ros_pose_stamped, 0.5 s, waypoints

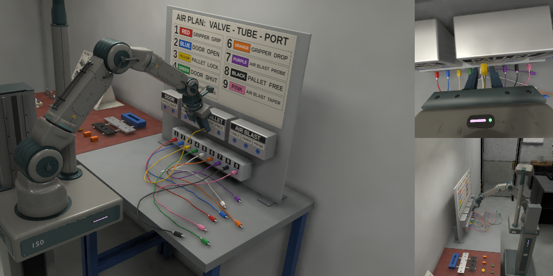R 49 686 1069, 1 49 -87, 100 -2 0, 26. Base. Camera 1134 -387 1686, -65 65 -40, 68 73 8
pose: {position: {x: 0.0490, y: 0.6858, z: 1.0693}, orientation: {x: -0.689, y: -0.679, z: -0.182, w: 0.177}}
gripper: {position: 0.0258}
base: {forward: 0.0000, left: 0.0000, turn_left: 0.000}

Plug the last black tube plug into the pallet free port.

pose: {position: {x: 0.0763, y: 0.6149, z: 1.1063}, orientation: {x: -0.718, y: -0.647, z: -0.192, w: 0.170}}
base: {forward: 0.0001, left: 0.0000, turn_left: -0.001}
